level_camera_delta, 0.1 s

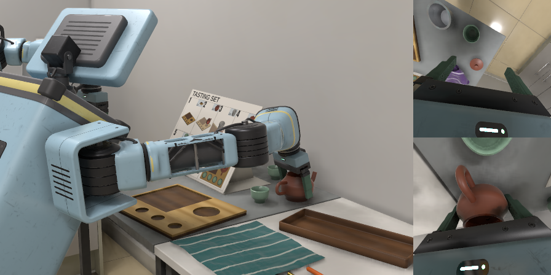R 262 549 1594, 24 96 13, -48 0 88, 95. L -361 413 1787, 0 100 0, -71 0 70, 110. Base. Camera 579, 0 24 97, 100 0 0

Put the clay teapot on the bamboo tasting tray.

R500493500500500500483 L500500500 B500500500
